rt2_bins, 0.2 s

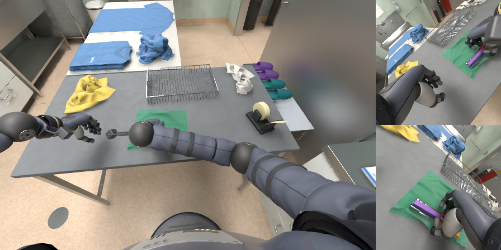R 481 104 863, 0 0 -100, 100 -8 0, 17, tips 17 24 106, 17 69 107, 6 44 74, -10 40 66, -21 39 59. L 470 311 931, -3 -9 -100, -94 34 0, 20, tips 15 -29 124, 21 -64 126, 4 -64 125, -12 -65 121, -28 -67 109. Base. Head -6 54. Camera 123 -7 1437, 58 -6 -81, -10 -99 0

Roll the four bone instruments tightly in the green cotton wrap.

0 127 125 143 128 128 128 208 128 128 128 128 128 128 128 128 128 128 128 128 128 128 128 128 128 128 128 128 128 202 128 128 128 128 128 128 128 128 128 128 128 128 128 128 128 128 128 128 128 128
